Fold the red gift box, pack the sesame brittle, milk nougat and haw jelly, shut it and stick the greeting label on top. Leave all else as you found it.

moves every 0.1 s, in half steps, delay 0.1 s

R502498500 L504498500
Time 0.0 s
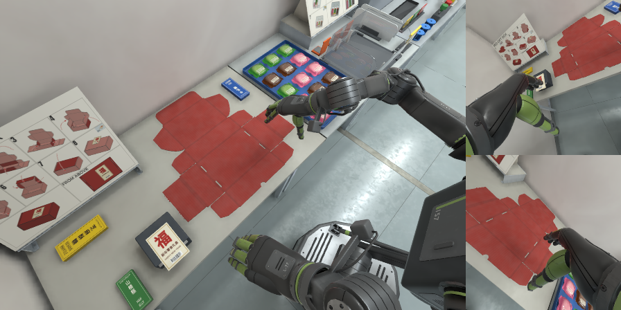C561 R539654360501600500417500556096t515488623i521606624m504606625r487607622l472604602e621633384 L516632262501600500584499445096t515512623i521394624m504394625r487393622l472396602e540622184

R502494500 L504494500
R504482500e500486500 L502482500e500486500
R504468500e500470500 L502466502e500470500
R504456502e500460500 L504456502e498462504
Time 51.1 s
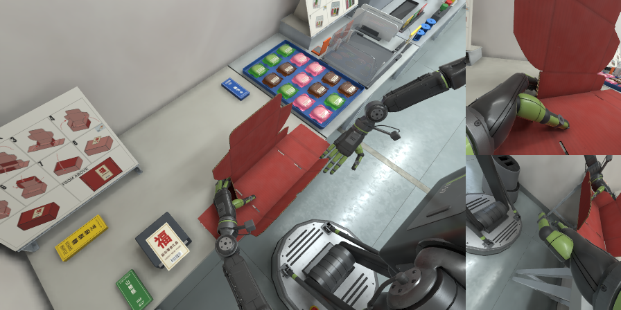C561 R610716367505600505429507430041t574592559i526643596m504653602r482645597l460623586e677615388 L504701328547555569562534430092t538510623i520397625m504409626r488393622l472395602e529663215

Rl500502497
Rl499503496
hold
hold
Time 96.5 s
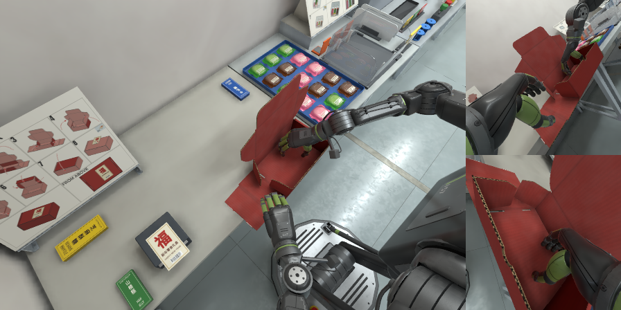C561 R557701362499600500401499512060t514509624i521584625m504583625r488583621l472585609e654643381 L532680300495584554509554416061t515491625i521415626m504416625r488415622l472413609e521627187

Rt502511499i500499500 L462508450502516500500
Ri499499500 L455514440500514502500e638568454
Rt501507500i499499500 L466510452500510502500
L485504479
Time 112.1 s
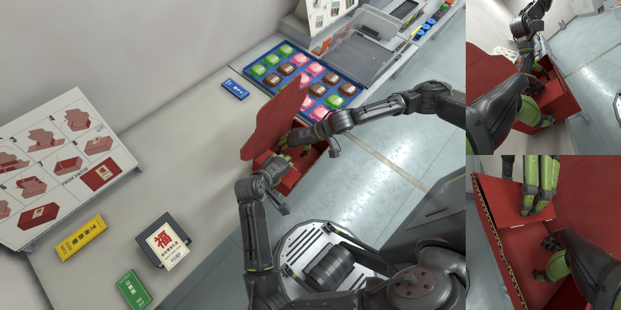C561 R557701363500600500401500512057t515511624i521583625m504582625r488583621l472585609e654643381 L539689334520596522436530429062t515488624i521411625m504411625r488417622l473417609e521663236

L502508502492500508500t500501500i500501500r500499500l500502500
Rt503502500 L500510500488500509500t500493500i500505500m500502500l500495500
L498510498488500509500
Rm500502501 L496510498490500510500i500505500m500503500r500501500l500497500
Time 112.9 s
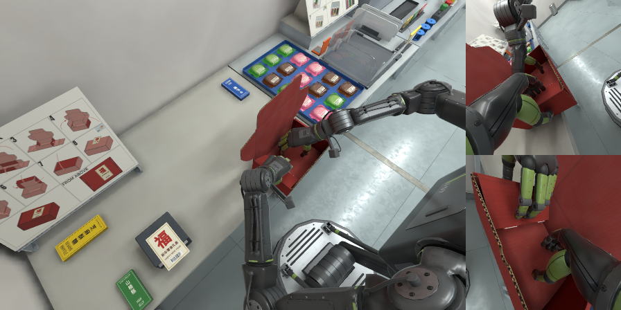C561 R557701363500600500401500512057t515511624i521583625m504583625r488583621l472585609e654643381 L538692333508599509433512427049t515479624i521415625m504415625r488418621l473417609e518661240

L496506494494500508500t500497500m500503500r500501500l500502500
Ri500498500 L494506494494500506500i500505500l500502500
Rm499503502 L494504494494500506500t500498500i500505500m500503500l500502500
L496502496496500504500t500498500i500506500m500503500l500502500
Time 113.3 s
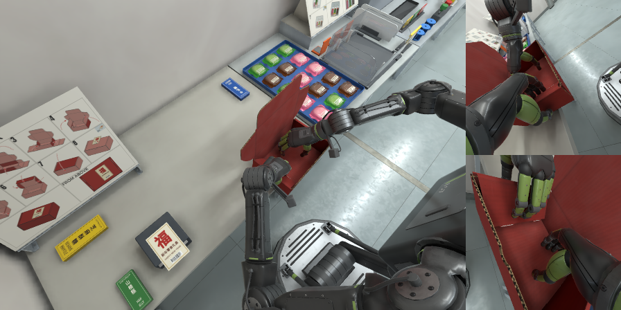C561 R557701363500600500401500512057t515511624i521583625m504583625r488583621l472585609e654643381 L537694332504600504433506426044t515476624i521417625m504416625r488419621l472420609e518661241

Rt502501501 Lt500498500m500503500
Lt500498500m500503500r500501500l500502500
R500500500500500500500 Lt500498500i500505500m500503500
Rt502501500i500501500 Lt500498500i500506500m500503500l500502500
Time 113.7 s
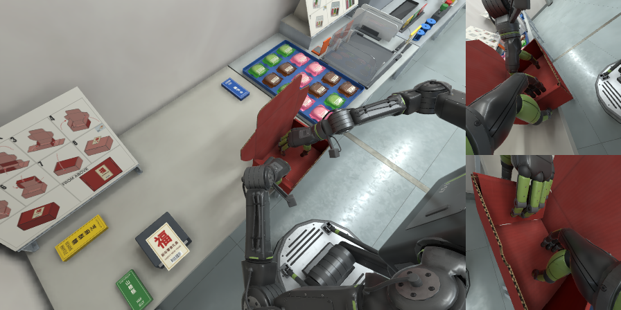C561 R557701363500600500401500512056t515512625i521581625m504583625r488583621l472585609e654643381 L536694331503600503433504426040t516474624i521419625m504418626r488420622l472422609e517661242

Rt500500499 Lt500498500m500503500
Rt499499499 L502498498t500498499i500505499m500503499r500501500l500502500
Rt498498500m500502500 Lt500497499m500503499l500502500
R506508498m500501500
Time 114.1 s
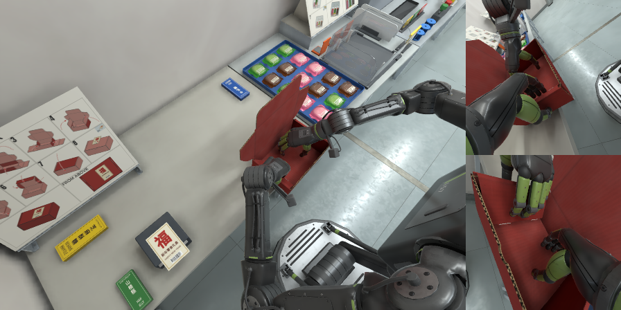C561 R556701363499600500401499511057t516512624i521582625m504584626r488583621l472585609e654643381 L536694331503600503433504426036t516473623i521422625m504421625r488420622l472424609e517661241

R514520495500502494500 L502498494i500504500
R516524493 L500500492t500496500i500504500r500501500
R516524495m500499500 L498502492498500502500t501495500i500505500
R514524497498502494500 L496504494496502504500i500506499m501503500l500501500
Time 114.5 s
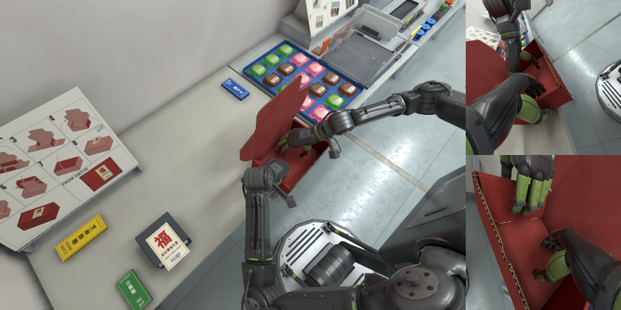C561 R557701363500600501401500512057t514513624i521582625m503586625r488583621l472585609e654643381 L536694331502600503433504426033t515471623i521423625m504422625r488421622l472425609e517660241

Rm501496500 L496502494t500497499r500501500l500502500
R512524497t501496500 L496502494498500502500t500498499i500506499m500504500
Rt501496500i499501500m501495500 L498500494498500502500l500502500
Rt501495500m501494500 L498500496498500502500t500499500i500505500r500501500
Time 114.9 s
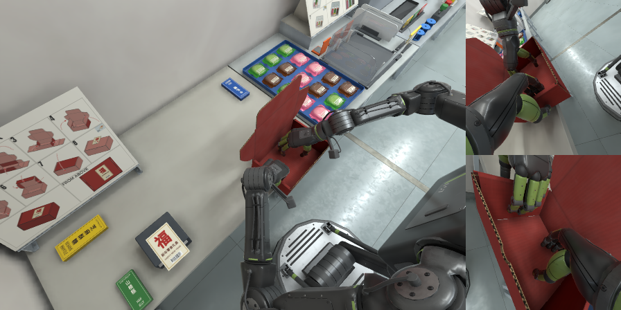C561 R557701363500600500401500513057t514513624i522582625m504587625r488583621l472585609e654643381 L535695330501600501433501426027t516467622i521426625m504425625r488422622l472427609e517660241

Rm501493501 Lt500497500i500506500m500503500
Lt500496499i500506499r500502500l500501500
Rt502494501m500495501 Lt500495499i500507499m500504499l500502500
R502498500500500500500m500495501 Lt500494499i500508499m500504499r500502500l500502500
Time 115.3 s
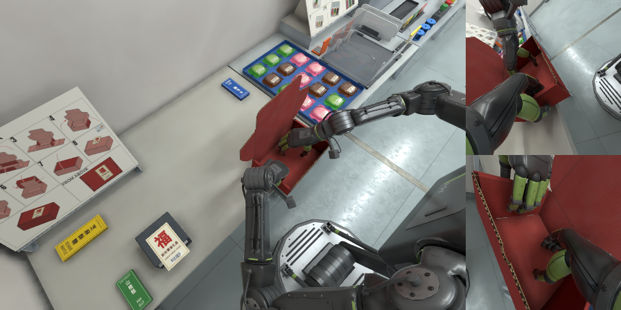C561 R557701363500600500401500513056t514512624i521582625m504584625r488583621l472585609e654643381 L535695329500600500433500426022t516464622i521428625m504426625r488423622l472428609e517660241

Ri500502501 Lt500494498i500509498m500504499r500502500
Rt501499500i500500501 L502498498t501492497m500504499r500502500l501501500
Rt500502500i500499500m500501500 Lt501490496i499509498m500504499r500502500l501502500
Rt499503500m500502500 L502498498t501489496r500502500
R504504496 Lt501488496i499510498m500504499r500503499l500501500
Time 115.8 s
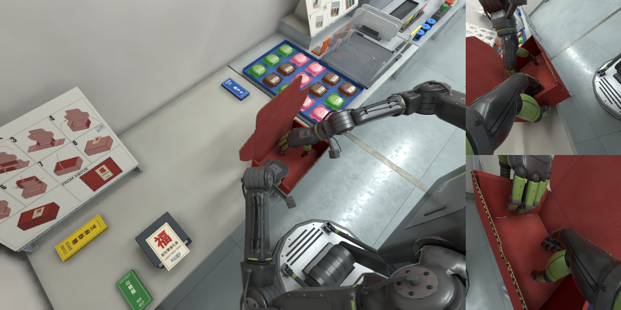C561 R557701363500600500401500512058t516508625i521583626m504580626r488583621l472585609e654643381 L535695329500600500433500426020t516464622i521429625m504428625r488426622l473431609e517660240

R508514494498500496500m500503500 Lt502487495m501505499
R510522494t500503499 Lt502486495i500511498r500502500
R510524494498500496500 Lt502484495
Ri501500500m500502500 Lt502483494i500512497m500505499r500502500
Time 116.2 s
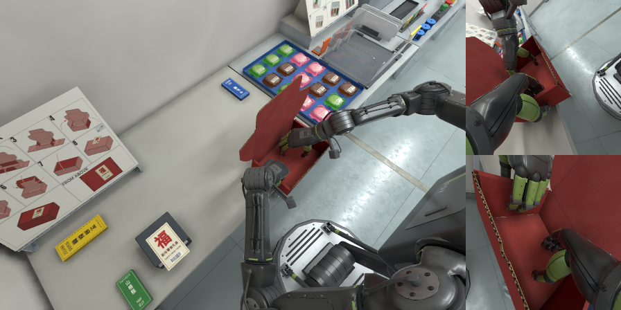C561 R557701362500600500401500513058t515510624i520583625m504582625r488583621l472585609e654643381 L535695329500600500433500426019t516464622i521430625m504429625r488429621l473432609e517660240

Lt502482493i500513497m500506499r500503500l500501500
R510522496m500502500 Lt502480492i499514497m500507499
Rt500503501m500502501 Lt503479491i499515496m500507498
Lt503478490i499515496m500508498r500503499l500501500
Rt501503501i501498501 Lt503476490i500516496
Lt503475489r500503499
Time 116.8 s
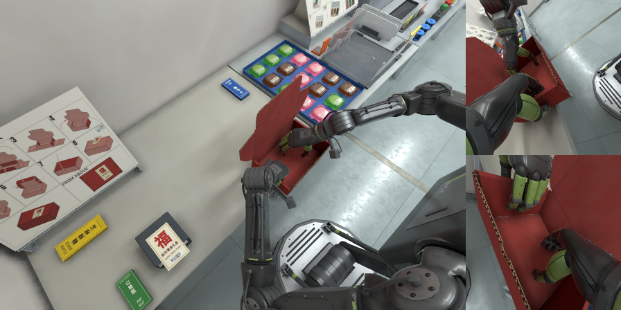C561 R557701362500600500401500513058t515511624i521584625m504583625r488583621l472585609e654643381 L535695329500600500432500426018t516463623i521430625m504430625r488430622l473433609e517660241

Lt504474488i500517495m500508497
Rm500502501
Ri502497500 Lt504472486i499518494m500509497l500501500
hold
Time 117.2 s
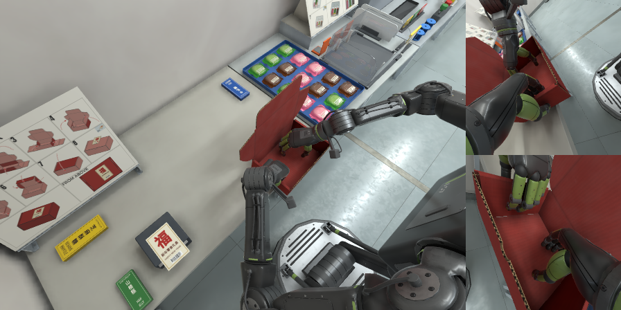C561 R557701362500600500401500513058t515511625i521584625m504583625r488583621l472585609e654643381 L535695329500600500432500426017t516463623i521431625m504430625r488430621l472433609e517660241

Lt504470485i499519494r500503499
hold
Lt505470484i500519494m501508497r500503500
Rm500502502 Lt505469483m501508497
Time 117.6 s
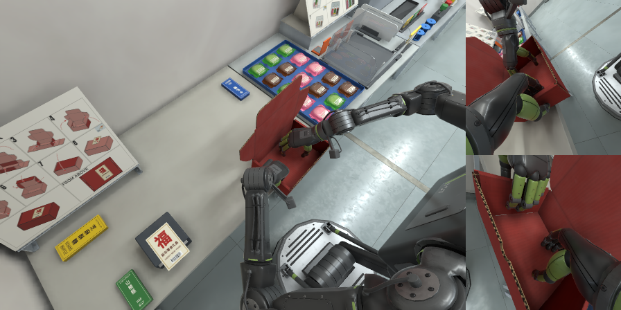C561 R557701362500600500401500513058t515510625i522583625m504583625r488583621l472585609e654643381 L535695329500600500432500426014t515462622i521433625m503432625r488432621l472434609e517660240

Rt501503500i500497501 Lt505468483i500519494m501509498r500503500l500501500
Rm500503502 Lt505468482r500503499
Lt505467481i499518493r500504499l500502500
Lt505469481i498517493m500508497l500503500
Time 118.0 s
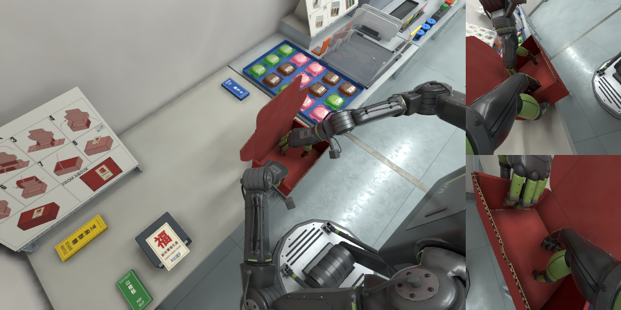C561 R557701362500600500401500513057t515510625i521582626m504582625r488583621l472585609e654643381 L534695329500600500433500426004t517456621i522438624m504437624r488435621l472435609e517660240

Ri500499500 Li498518493r500503500
Rm501504501 Lt505468481
Ll501503499
Rm501504501 Lr500503499
Rt502503500 Lt505468480
Ri500499500m501504501
Rm501505501 L502498500500500500500
Ll500501500
Ri500499500 L502498502
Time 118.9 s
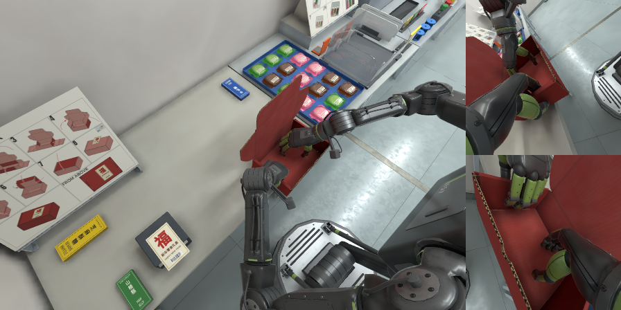C561 R558701362500600500401500513057t515511624i521583626m504583625r488583621l472585609e655643381 L535695328500600500432500427003t516456621i520438624m504438624r488437620l472438609e516660240

Ri500499499
Rt502502500 L500498500500500500500
hold
hold
hold
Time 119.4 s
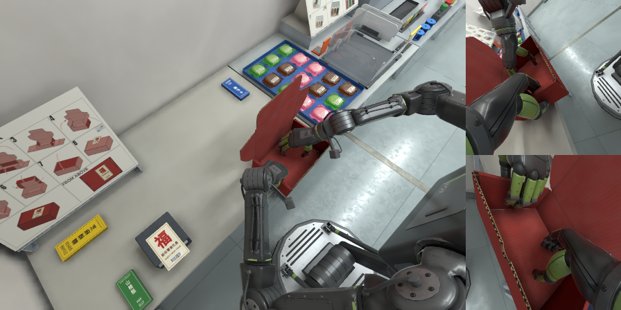C561 R558701363500600500401500513057t515511624i521582625m504583625r488583621l472585609e654643381 L535695328500600499432500427003t516456621i520438624m504438624r487437620l472437609e516660240

Rt502501500
Ri499499501 Lt502483492i500509497m500504498r500502500
Rm501504502 Lt500501500i500501500m500501500r500501500l500501500
Ri499500501 Lt500502500i500498500m500498500r500498500l500498500
Lt500504500i500496500m500496500r500495500l500496500
L500500500t500511501i500492500m500492500r500492500l500491500
Lt500515502i500492501r500495500
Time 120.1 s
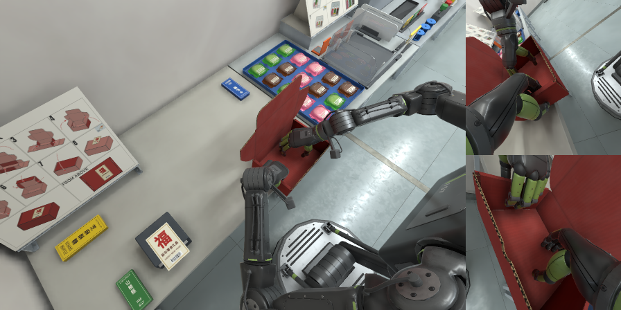C561 R558701362499600500401500512057t515511624i521582625m504583625r488583621l472585609e655643381 L535695328500600499432499427009t516460622i520436624m504435624r487435621l472436609e516660240

Li501497501m500499501r500499501
Ri500501500 Li501502501m500501501l501499500
Rt502500501 Lt499502501
Li500501500
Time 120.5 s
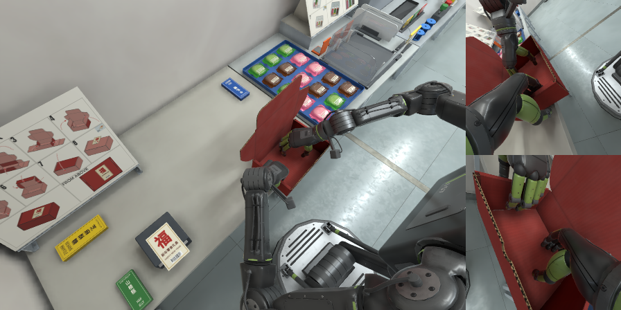C561 R558701362499600500401499512057t515511624i521582625m504583625r488583621l472585609e655643381 L535695329500600500432499427029t516474624i521430626m504431625r487431622l472428609e516660240

Rm500503502 L502494502t500501501
L506486504
Ri499502500 L508474504502500500500r500499500
L506458504
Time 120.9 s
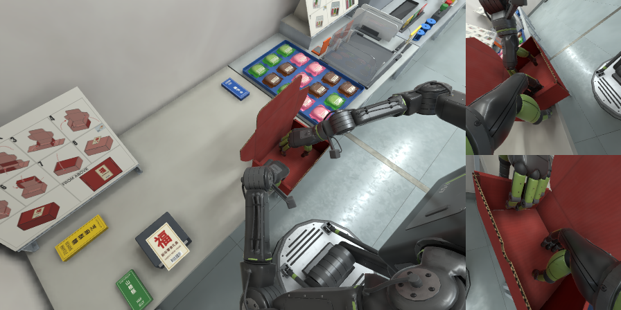C561 R558701362500600500401500512056t515511625i521582625m504583625r488583621l472585609e654643381 L535694329500600499432499427029t515475625i521431626m504431625r487431622l473429609e516660241

L500448500
Rt503500500i500502500 L498444500
L494454496
Ri501501500 L489468485
